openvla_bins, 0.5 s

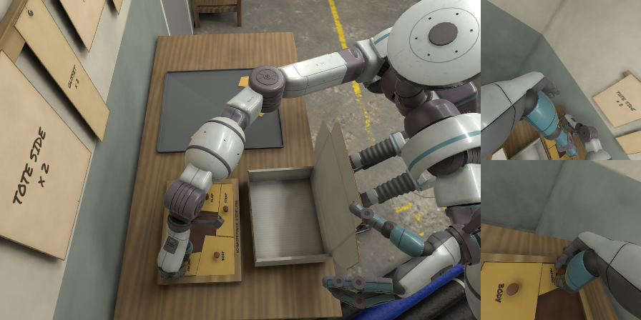R -174 308 899, 2 50 87, -49 76 -43, 15, tips 21 40 154, 34 74 155, 9 76 155. L 190 154 542, -82 -22 52, 43 -85 30, 119, tips 21 14 152, 30 -130 154, 6 -130 154. Base. Camera 1834, -1 -49 -87

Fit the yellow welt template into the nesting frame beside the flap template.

128 128 128 128 128 128 75 128 122 128 128 134 128 128 133 128 128 128 128 128 128 128 255 128 128 128 128 128 128 128 128 128 128 128 128
